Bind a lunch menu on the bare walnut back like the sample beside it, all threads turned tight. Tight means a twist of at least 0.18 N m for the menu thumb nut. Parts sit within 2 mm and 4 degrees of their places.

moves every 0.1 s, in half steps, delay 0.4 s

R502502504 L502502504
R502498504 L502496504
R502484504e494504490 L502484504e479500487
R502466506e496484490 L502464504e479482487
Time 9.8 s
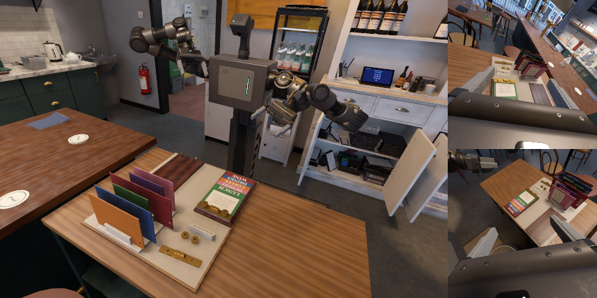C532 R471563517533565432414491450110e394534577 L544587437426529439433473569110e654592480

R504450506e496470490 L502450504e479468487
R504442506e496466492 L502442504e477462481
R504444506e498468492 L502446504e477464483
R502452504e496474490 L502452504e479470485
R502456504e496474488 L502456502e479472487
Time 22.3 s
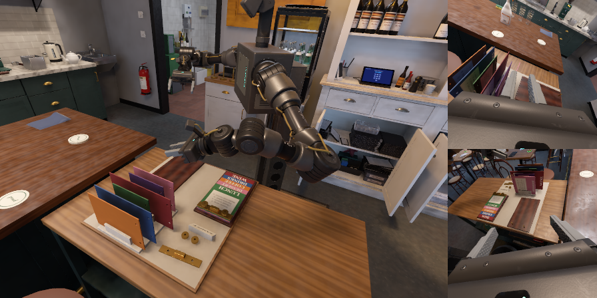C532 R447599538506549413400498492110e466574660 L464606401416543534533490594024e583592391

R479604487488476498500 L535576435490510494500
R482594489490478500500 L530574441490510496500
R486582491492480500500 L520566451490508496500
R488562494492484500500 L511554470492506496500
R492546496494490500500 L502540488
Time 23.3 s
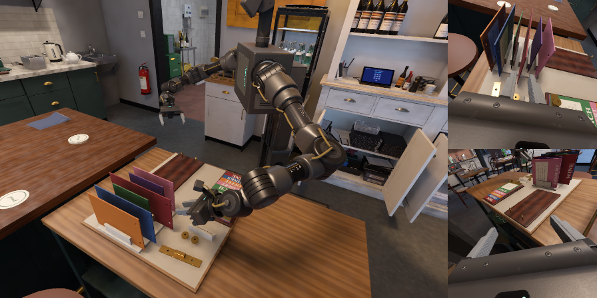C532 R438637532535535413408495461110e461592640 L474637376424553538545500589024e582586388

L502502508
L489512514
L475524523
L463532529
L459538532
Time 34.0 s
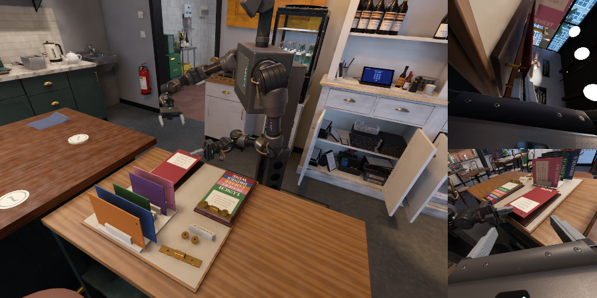C532 R438638532535535413408495461110e460592639 L467661492414506449497400495002e576642493

L502508504
L502508504
L502508502
hold
hold
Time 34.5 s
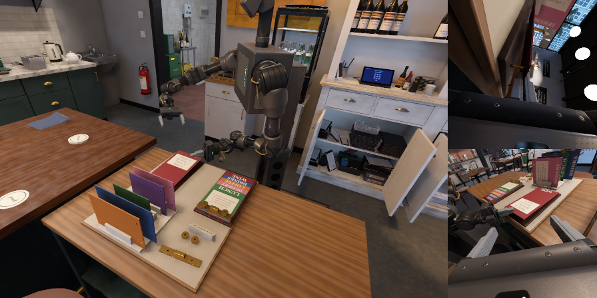C532 R438638532535535413408495461110e460592639 L467663492414506449497400495002e575642493

hold
hold
L500504500500500498511
hold
hold
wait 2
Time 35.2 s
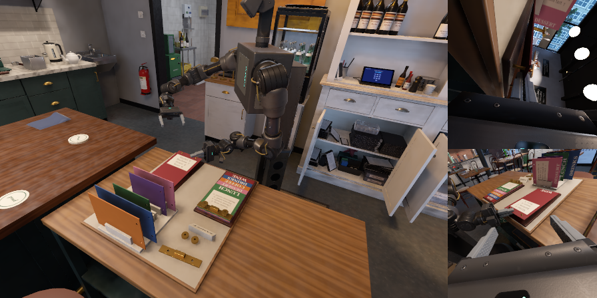C532 R438638532535535413408495461110e460592639 L467664492414505449497400494002e574642493

hold
L514502511
L529502519e504500496
L537506523e506500496
L537506523e502502492
L533502523e502500494
L525494521498502500500e500502492
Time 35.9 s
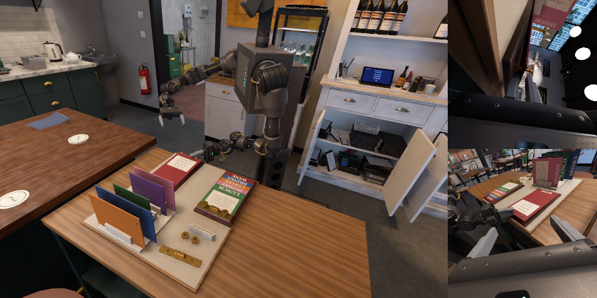C532 R438638532535535413408495461110e460592639 L468664493414506449497400494013e576642493

L507474518494504500500e502500494
L481454515490506498500e498502492
L449442514484512499500e475508487
L420444513478516499511
L400456506474520497500
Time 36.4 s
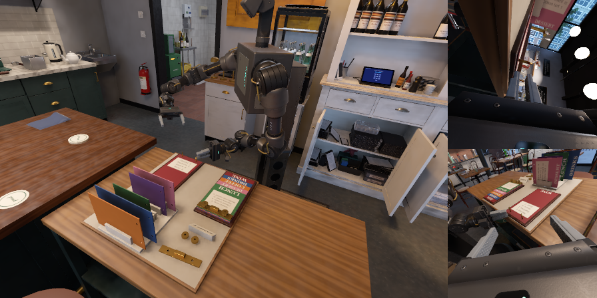C532 R438638532535535413408495461110e460592639 L476664498413505450497400495013e579641493

L388464500470522495500
L390472492470526493500
L395478484470526493500
L401482474470526491500
L409484466470526489500
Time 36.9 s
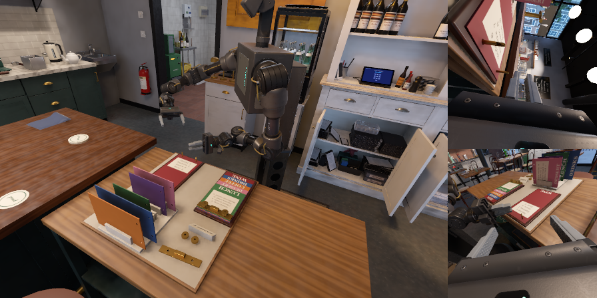C532 R438638532535535413408495461110e460592639 L455650500407499463495401516024e567644487

L414484457469526487500
L418484447469526487500
L421480435470526489500
L427476425468524489500
L437472418467522487500
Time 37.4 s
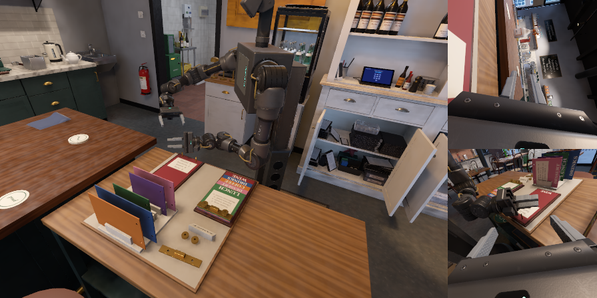C532 R438638532535535413408495461110e461592639 L432645494402499482494408540024e548646467

L445466416469520487500
L454458410469520487500
L464452409469520487500
L476446409469520487500
L488444408472520489500
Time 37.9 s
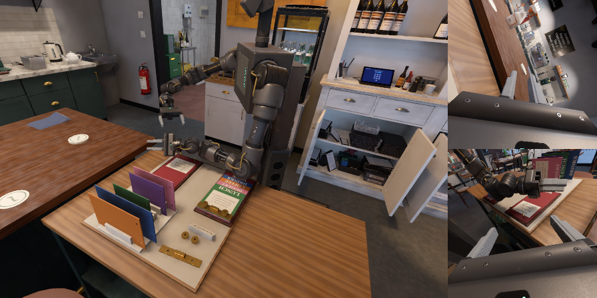C532 R438638532535535413408495461110e461592639 L413640476400507501496423564024e534636436

L502444404472520489500
L514448403472518491500
L524456401474518491500
L534468401476518491500
L542478398478518493500
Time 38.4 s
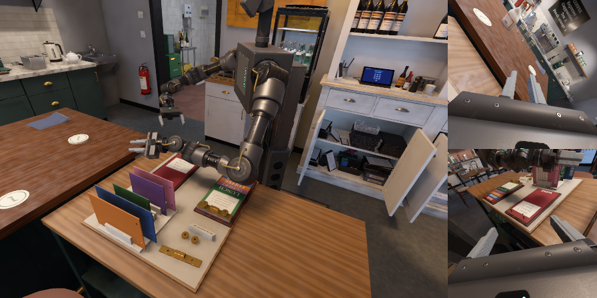C532 R438638532535535413408495461110e461592639 L406627453403519515501443582024e529614406

L548486396478518495500
L554496398480516495500
L556500400480514497500
L560504404482514497500
L564508403482516497500
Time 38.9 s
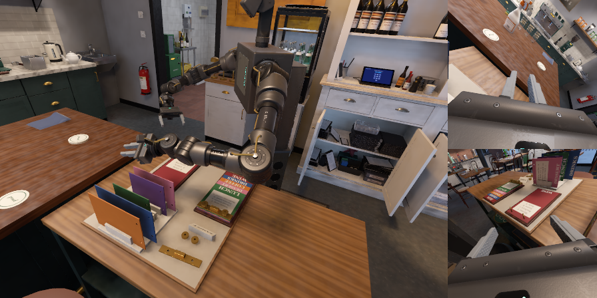C532 R438638532535535413408495461110e461592639 L412618427407530524511461592024e540589387

L568512405482516497500
L570514409482514497500
L576516409482514497500
L579518413484514497500
L583522415484514495500
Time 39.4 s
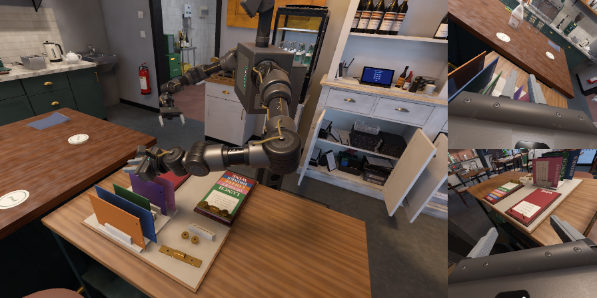C532 R438638532535535413408495461110e461592639 L427619401412537531523476594024e552572380

L585526419482514495500
L585534425480514495500
L581542435482514495500
L566552453486512497500
L549558474488510496500
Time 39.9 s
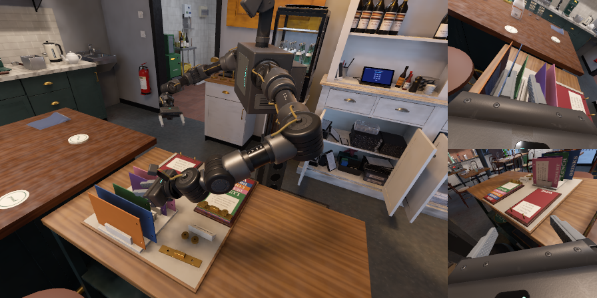C532 R438638532535535413408495461110e461592639 L445623378418545535534488593024e560560378

L528556493492508496500
L516542503494504498500
L508524510
hold
hold
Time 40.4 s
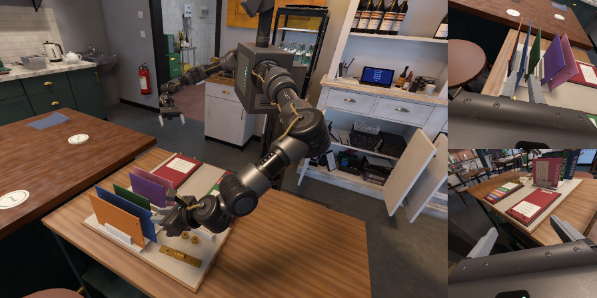C532 R438638532535535413408495461110e461592639 L460636363424553538545499590024e560562379

L510498506
hold
L504506506
L492514512
L481522519
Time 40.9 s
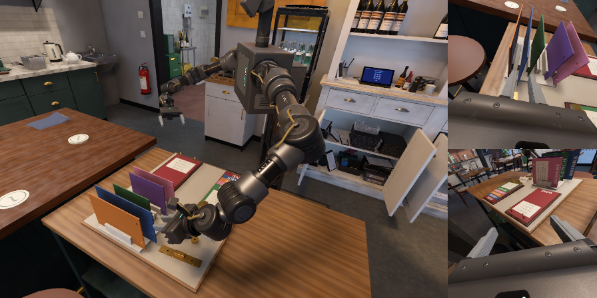C532 R438638532535535413408495461110e461592639 L460639364424553539545500589024e559565379

L473528523
L471528523
L477526523498498500500
L487516517
L498508510
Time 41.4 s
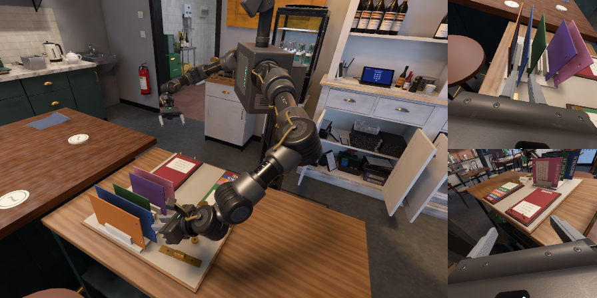C532 R438638532535535413408495461110e461592639 L456643366424553539545500589024e556570380

hold
hold
L508500504498500500476
L506500506
L506500506
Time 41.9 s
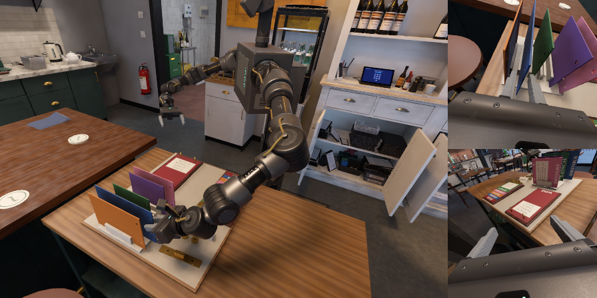C532 R438638532535535413408495461110e461592639 L451647369424553538545500590024e553574381

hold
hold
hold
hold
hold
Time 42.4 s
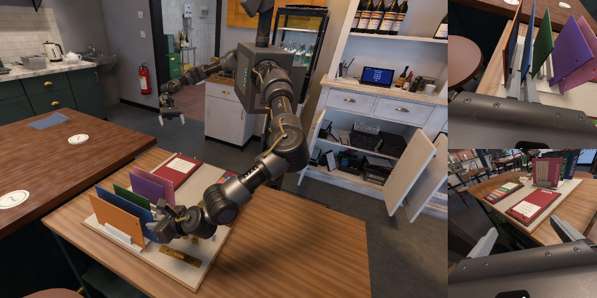C532 R438638532535535413408495461110e461592639 L451647369424553537545501589002e553574381

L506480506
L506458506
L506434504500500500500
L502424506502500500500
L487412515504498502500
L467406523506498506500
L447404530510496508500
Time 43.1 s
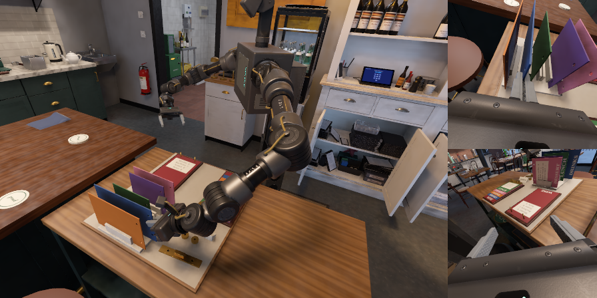C532 R438638532535535413408496461110e461592639 L450642369424553537545501590003e555569379

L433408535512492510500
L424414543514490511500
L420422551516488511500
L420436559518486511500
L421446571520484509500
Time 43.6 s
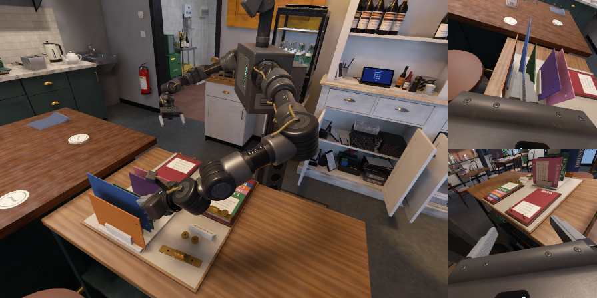C532 R438638532535535413408495461110e461592639 L440618374421548538542496591002e554563378

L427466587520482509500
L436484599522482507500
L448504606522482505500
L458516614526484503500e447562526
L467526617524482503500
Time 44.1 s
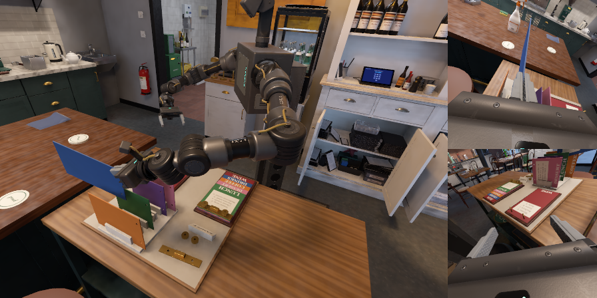C532 R438638532535535413408495461110e461592639 L421603387414537535532485593002e545570380

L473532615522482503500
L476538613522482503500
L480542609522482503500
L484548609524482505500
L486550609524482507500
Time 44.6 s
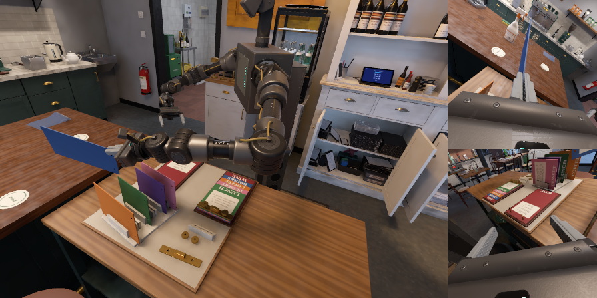C532 R438638533535535413408495461110e461592639 L407606416407527526516467593002e536584386

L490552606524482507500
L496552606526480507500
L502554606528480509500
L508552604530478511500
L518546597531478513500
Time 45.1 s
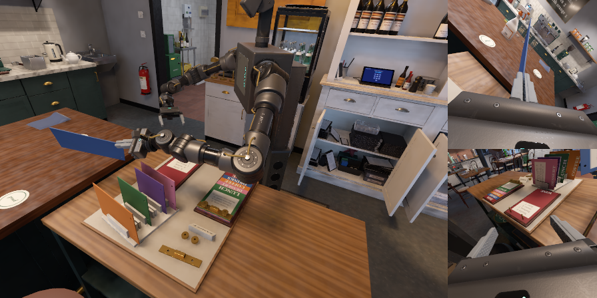C532 R438638532535535413408495461110e461592639 L403616440403520516504450587002e528607401

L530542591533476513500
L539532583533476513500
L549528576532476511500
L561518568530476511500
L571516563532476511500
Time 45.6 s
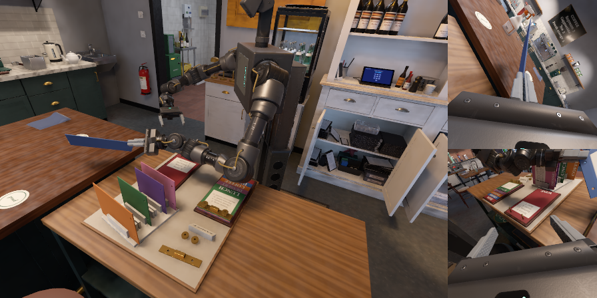C532 R438638532535535413408495461110e461592639 L404629464401510502494429571002e528632431

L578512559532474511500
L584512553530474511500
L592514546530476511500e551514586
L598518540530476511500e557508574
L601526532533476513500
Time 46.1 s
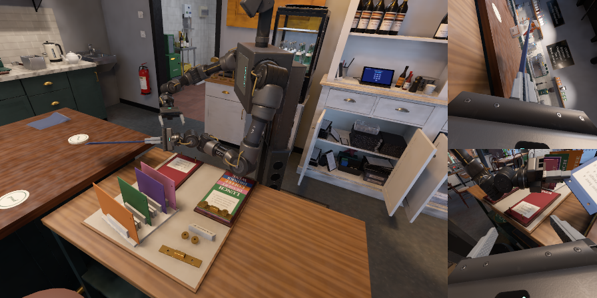C532 R438638532535535413408495461110e460592639 L418635481402504483488412545002e539644461

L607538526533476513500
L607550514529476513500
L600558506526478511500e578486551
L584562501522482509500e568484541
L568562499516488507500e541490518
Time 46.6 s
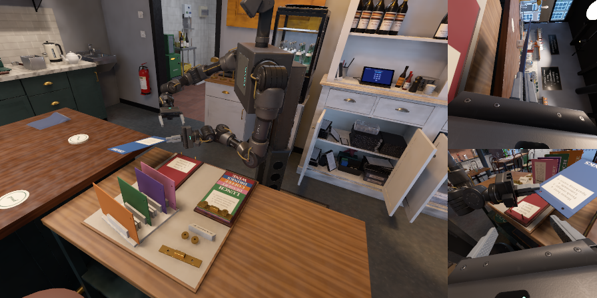C532 R438638532535535413408495461110e460592639 L442640491407504462489402517002e558646483

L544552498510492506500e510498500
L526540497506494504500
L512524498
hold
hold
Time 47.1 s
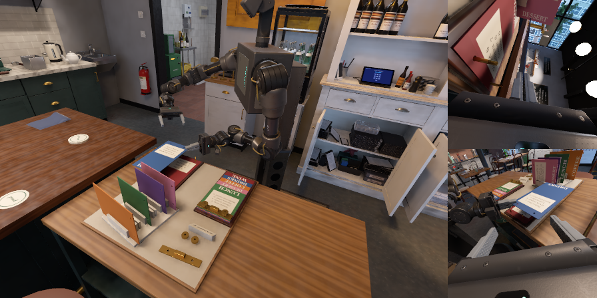C532 R438637533535535413408495461110e460592639 L463654492414505449496400496002e573643492

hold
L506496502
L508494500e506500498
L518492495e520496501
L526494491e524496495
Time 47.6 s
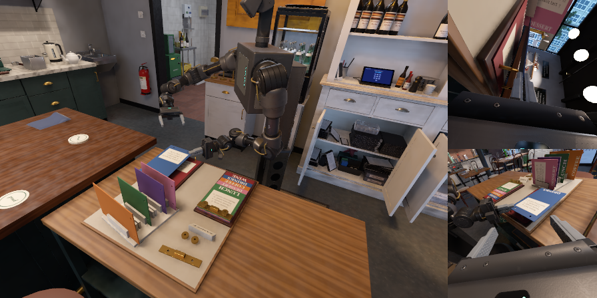C532 R438638532535535413408495461110e460592639 L465658491415506448497400494002e574642492

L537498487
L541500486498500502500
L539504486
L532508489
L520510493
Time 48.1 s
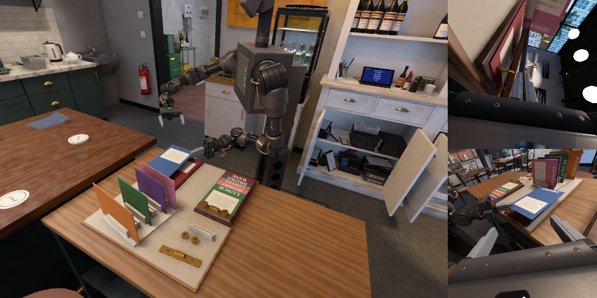C532 R438638532535535413408495461110e460592639 L469657489415506448497400494002e580641492

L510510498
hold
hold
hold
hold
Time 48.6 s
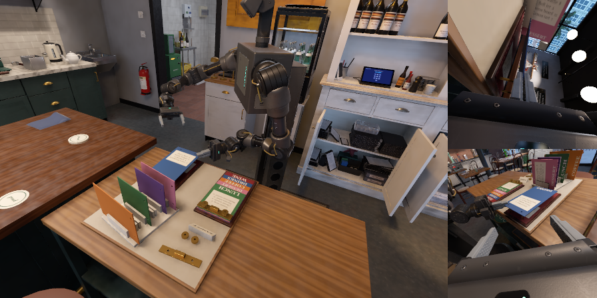C532 R438638532535535413408495461110e460592639 L476658486415505448497400494002e586640489

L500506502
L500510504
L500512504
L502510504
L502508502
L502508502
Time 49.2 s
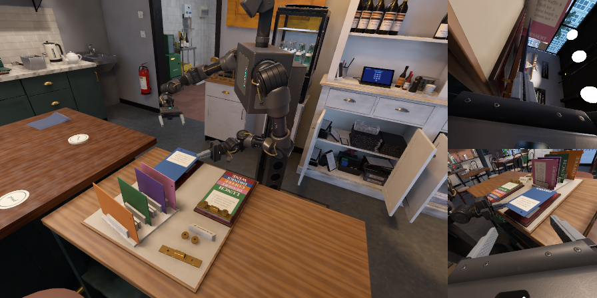C532 R438638532535535413408495461110e460592639 L476659486415505448497400494002e585640489

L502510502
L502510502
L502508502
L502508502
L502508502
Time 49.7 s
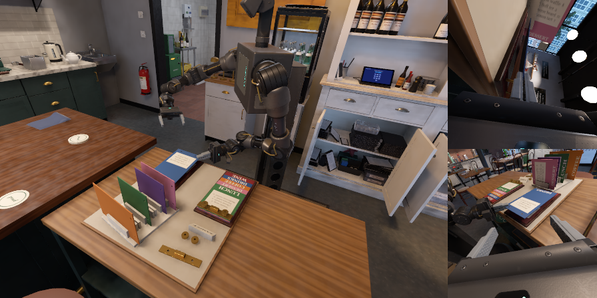C532 R438638532535535413408495461110e460592639 L476661486415505448497400494002e585640490

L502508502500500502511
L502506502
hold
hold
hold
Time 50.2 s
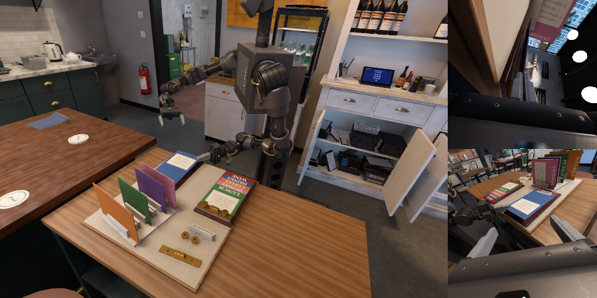C532 R438638532535535413408495461110e460592639 L476663486415505448497400494008e585640490

hold
L508502508
L516502511
L525502517
L529502519
L529502521
L529502519
